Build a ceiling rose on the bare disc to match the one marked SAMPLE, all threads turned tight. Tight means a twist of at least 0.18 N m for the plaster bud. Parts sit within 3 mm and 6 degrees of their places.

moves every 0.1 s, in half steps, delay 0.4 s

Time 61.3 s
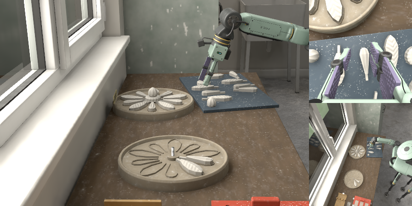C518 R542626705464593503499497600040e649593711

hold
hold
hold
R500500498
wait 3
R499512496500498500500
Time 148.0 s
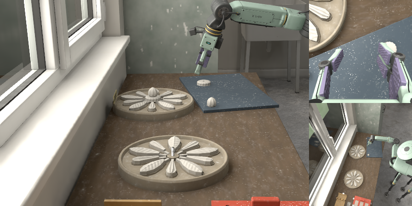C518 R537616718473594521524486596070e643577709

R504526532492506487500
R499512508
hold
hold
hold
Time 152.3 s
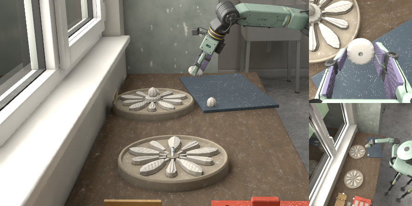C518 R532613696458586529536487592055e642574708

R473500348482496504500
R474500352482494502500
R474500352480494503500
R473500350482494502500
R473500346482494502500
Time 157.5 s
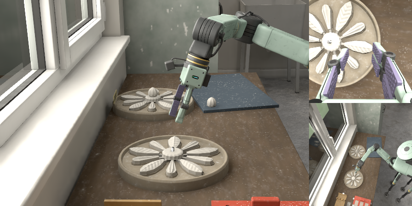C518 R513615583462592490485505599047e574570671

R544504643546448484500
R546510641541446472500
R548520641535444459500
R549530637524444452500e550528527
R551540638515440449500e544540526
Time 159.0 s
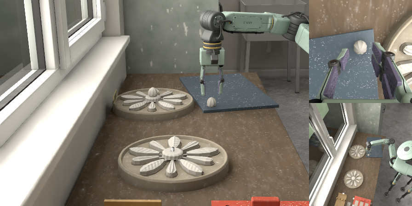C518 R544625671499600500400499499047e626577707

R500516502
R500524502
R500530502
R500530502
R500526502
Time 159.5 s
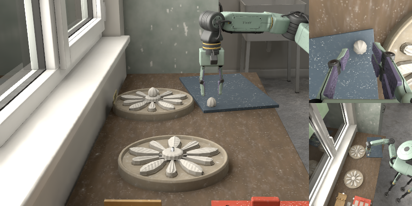C518 R543626671500600500400500499047e625577707

R500520500
R500516500
R500514500
R500510500
hold
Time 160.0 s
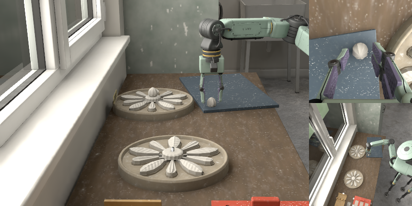C518 R544633672500600500400500499047e626581708

hold
R500500500500500500478
hold
hold
hold
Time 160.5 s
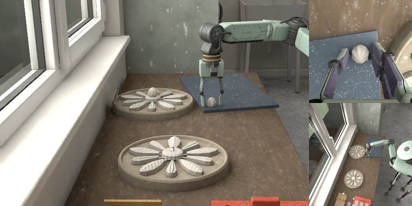C518 R544636672500600500400500499047e626582708

hold
hold
hold
R500500500500500500490
hold
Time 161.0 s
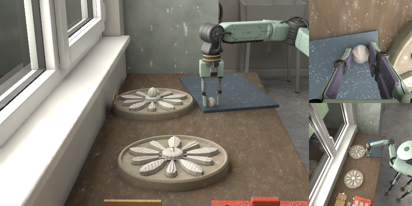C518 R544636672500600500400500499032e626582708

hold
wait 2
R500484500
R497468496500496502500
R491450477506482511500
R481440452511468521500
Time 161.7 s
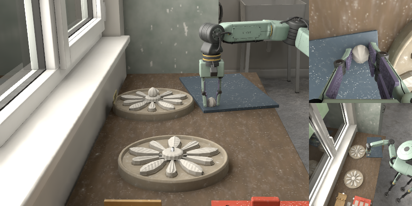C518 R544636672500600500400500499032e626582708

R468432418517452532500
R457432391520440540500
R452442371520436544500
R451456365520436544500
R451474363517436532500
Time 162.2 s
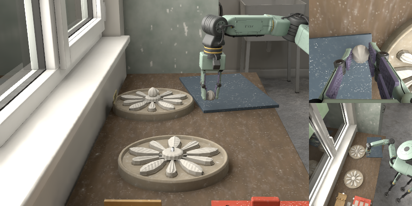C518 R542627667492600503401493487032e625578707

R453488361513436520500
R454498357514436510500
R456500357515438504500
R458502354516436496500e390496418
R460504358518436487500e392500408
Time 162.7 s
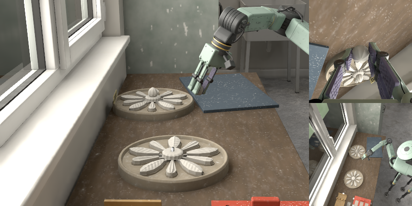C518 R529613635455589506431470434032e612571701

R460512356521434477500e387500380
R462520358522436469500e389506358
R466530357523436462500
R469536361525436460500
R474536384522440467500
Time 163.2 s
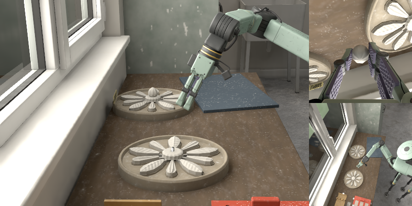C518 R518613597456590492480482404032e584569682

R482532412517448473500
R489522453508468485500
R496510482503486494500
R498504500
hold
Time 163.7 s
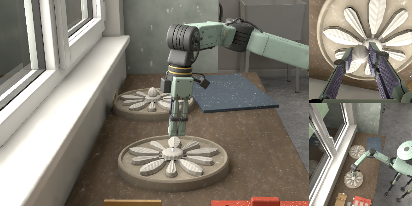C518 R509620562492600497534499406032e560573640

hold
hold
R500502500
R502504500
R502506500
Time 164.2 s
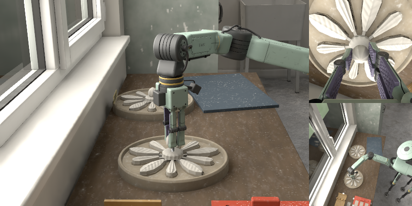C518 R507623555500600500548500412032e557576629

R500506502
R500508502
R500510500
R500512500
R500510500
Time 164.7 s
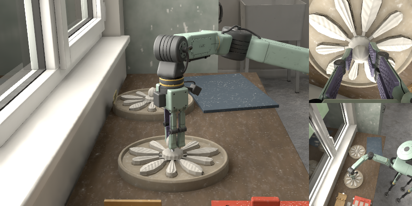C518 R507624555500600500548500412032e557576630

R500508500
R500506500500508500500
R500506500500550500500
R498506500500594500500
R498506500500618500500
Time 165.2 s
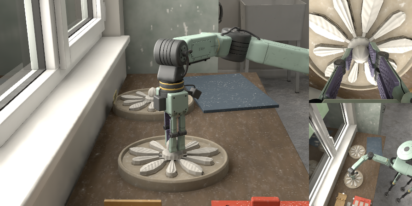C518 R507627555500600500548500412032e557577630

R498506500500626500500
R498506500500624500500
R500506502500626500500
R500506502500622500500
R500506502500624500500
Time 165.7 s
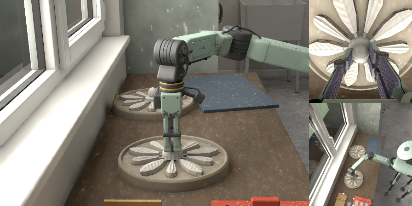C518 R507627555500600500483500401032e557576630

R500506502500622500500
R500506502500624500500
R500506502500624500500
R500506502502624500500
R500506502502622500500
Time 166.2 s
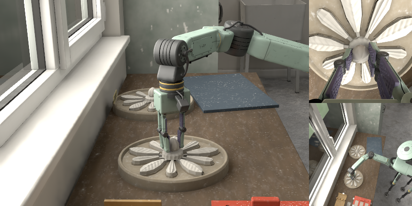C518 R507627555500600500404500473032e558572630

R500506502500626500500
R500504502500626500500e500498500
R500504502500624500500
R500504502500626500500e498502500
R500504502500624500500e496506501
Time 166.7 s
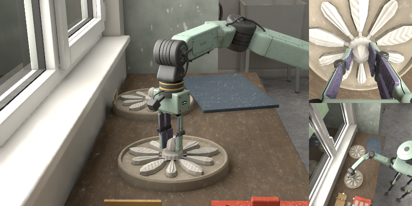C518 R507627555500600500433500574032e560568629

R500502502500624500500
R500502500500624498500e500500498
R500502500500624500500e498504500
R500502500500624500500
R500502500500626500500
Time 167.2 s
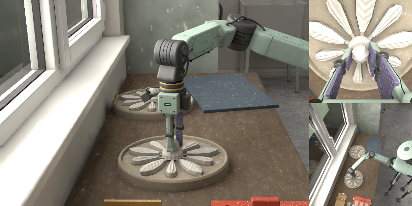C518 R507627555499600500537500593032e560567629

R500500500500618500500
R500500500500574500500
R500500500500528500500
hold
hold
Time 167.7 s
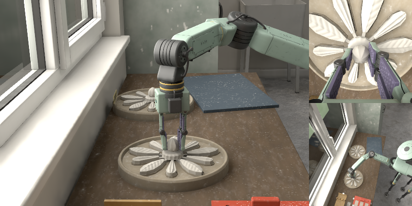C518 R507627555500600500600500507032e560566629

R500500500500500500512
hold
hold
hold
hold
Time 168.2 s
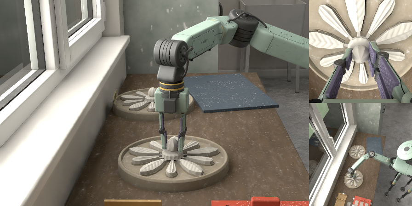C518 R507627555500600500599500485032e561564628

hold
R500500500500492500500
R500500500500450500500
R500502500500406500500
R500502500500382500500
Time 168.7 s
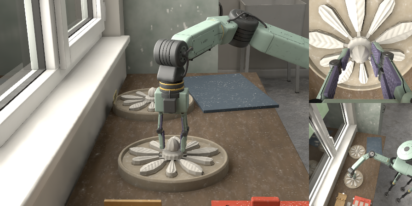C518 R507627555500600500599500485044e561564628

R500500500500378500500
R500500500500378500500
R500500500500376500500
R500500500500376500500
R500500500500378500500
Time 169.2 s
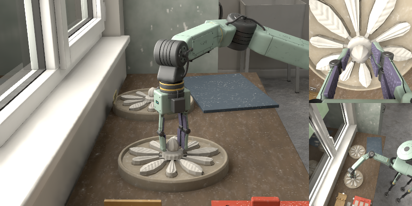C518 R507627555500600500586500550044e560567629

R500500500500378500500
R500500500500376500500
R500500500500376500500
R500502500500378500500
R500500500500378500500
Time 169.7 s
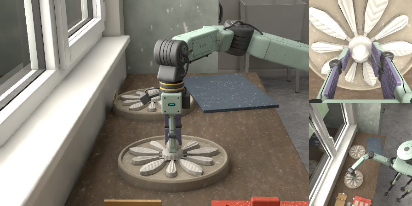C518 R507627555500600500492500600044e558572630

R500500500500376500500
R500500500500376500500
R500500500500376500500
R500500498500378500500
R500500500500376500500
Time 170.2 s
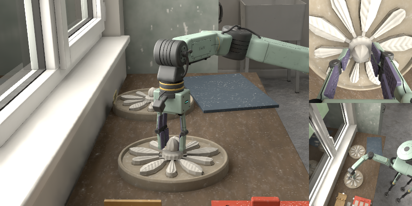C518 R507627555500600500407500537044e557576630

R500502500500374500500
R500500500500376500500
R500500500500376500500
R500500500500378500500
R500500500500378500500
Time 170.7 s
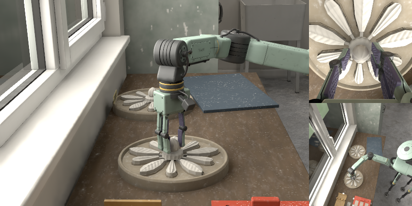C518 R507627555500600500426500433044e556579630

R500500500500386500479
R500500500500424502500
R500500500500472502500
hold
hold
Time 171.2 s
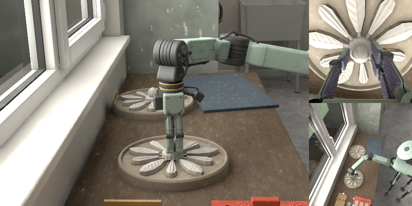C518 R507627555500600500527500404044e556581630

hold
R500500500500508500500
R500500500500550500500
R500500500500596500500
R500500500500618500500
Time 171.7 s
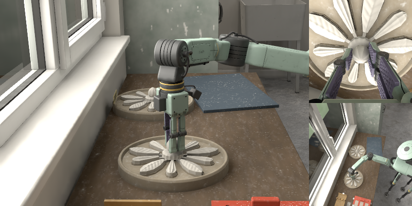C518 R507627555500600500548500412032e556581630

R500500500500622500500
R500500500500622500500
R500500500500622500500
R498500500500624500500
R498500500500624500500
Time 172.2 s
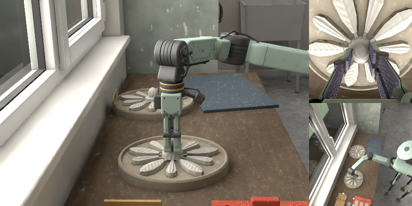C518 R507627555500600500482500402032e556580630

R498500500500624500500
R498500500500628500500e502496502
R498500502500626500500
R498500502500626500500
R500500502500624500500
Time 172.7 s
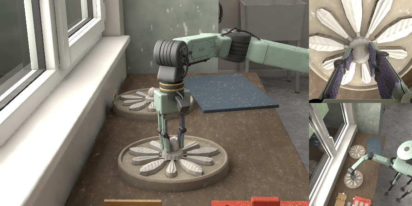C518 R507627555500600500404500472032e557578630

R500500502500624500500
R500500502500626500500
R500500502500622500500
R500500502500626500500
R500500502502622500500
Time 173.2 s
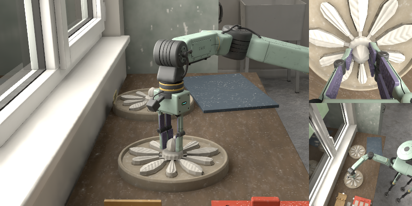C518 R507627555500600500434500575032e557575630

R500500502502624500500
R500500502500624500500
R500500502502624500500
R500500502502626500500
R502500502500622500500
